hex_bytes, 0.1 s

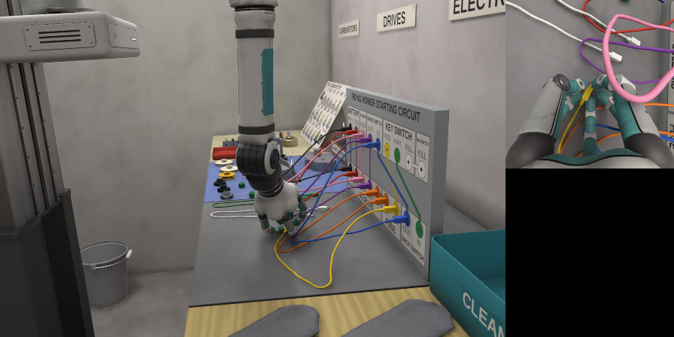R 58 393 981, 24 79 57, 78 19 -60, 22, tips 0 -18 146, 18 -6 147, 12 16 147, -10 17 147, -19 -7 146. Base. Camera 416, -2 25 97, 100 6 0

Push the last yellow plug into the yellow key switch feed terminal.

7FC801804800800800E2F80081B7F57DE8127F17EA7E57EE8127E27F181C8047F4800800800
